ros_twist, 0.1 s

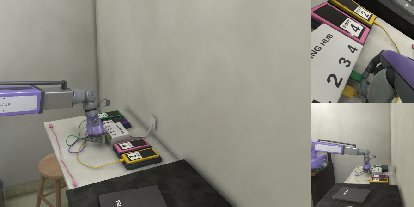R 641 126 10, 16 19 -97, -9 -97 -21, 0, tips 16 41 103, 19 55 103, 7 33 70, -8 29 65, -17 31 57. Base. Camera 263 -1152 781, 42 82 -39, 89 -45 3

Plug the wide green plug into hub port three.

twist: {linear: {x: 0.009, y: 0.000, z: -0.003}, angular: {x: 0.00, y: 0.00, z: 0.00}}
gripper: {position: 0.000}
thumb: {thumb_x: 0.000, thumb_y: 0.000, thumb_z: 0.000}
index: {index_x: 0.000, index_y: 0.000, index_z: 0.000}
middle: {middle_x: 0.000, middle_y: 0.000, middle_z: 0.000}
ring: {ring_x: 0.000, ring_y: 0.000, ring_z: 0.000}
little: {little_x: 0.000, little_y: 0.000, little_z: 0.000}
cmd_vel: {linear: {x: 0.000, y: 0.000}, angular: {z: 0.00}}
